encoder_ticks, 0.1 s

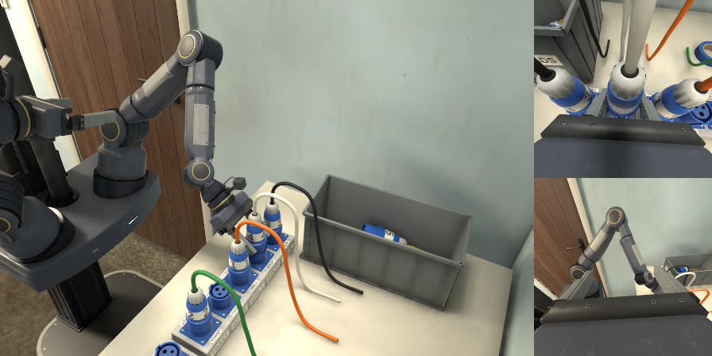R joints -44 -14 -29 102 43 77 99, 307 -74 491, 1 95 -33, 100 0 4, 110. L joints 4 42 24 114 55 -42 113, 571 106 110, 75 -1 -66, -2 -100 -1, 54. Torso joints 493. Base. Camera 961 -523 878, -40 69 -61, 87 50 0
1543,1891,1722,3209,2537,2920,3170,110,2094,2529,2322,3345,2673,1566,3337,54,493,0,0,2048

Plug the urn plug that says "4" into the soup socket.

1543,1891,1722,3208,2538,2920,3169,110,2097,2537,2321,3345,2662,1563,3345,44,493,0,0,2048
